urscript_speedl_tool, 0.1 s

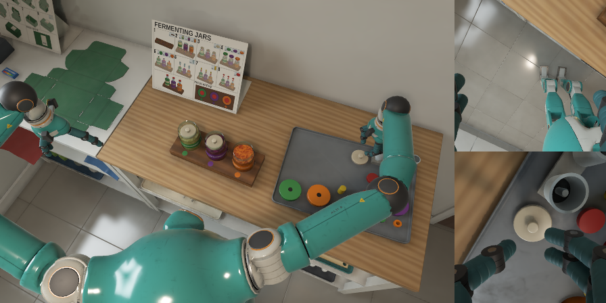R 443 994 514, -1 100 -1, 31 0 -95, 29, tips 0 -23 145, 12 23 147, -12 22 147. L -504 747 416, 0 100 0, 99 0 12, 126, tips 0 75 145, 12 -74 147, -12 -74 147. Base. Camera 1088, -6 89 46, 100 7 0

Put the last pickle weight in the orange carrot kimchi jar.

speedl(in_tool([0.004, 0.009, 0.065, 0.00, 0.00, 0.00]), a=5) # right
rq_move(197) # right
set_thumb([0.000, 0.000, 0.000]) # right
set_index([0.000, 0.000, 0.000]) # right
set_middle([0.000, 0.000, 0.000]) # right
speedl(in_tool([0.000, 0.000, 0.000, 0.00, 0.00, 0.00]), a=5) # left
rq_move(0) # left
set_thumb([0.000, 0.000, 0.000]) # left
set_index([0.000, 0.000, 0.000]) # left
set_middle([0.000, 0.000, 0.000]) # left
set_base([0.000, 0.000, 0.00])
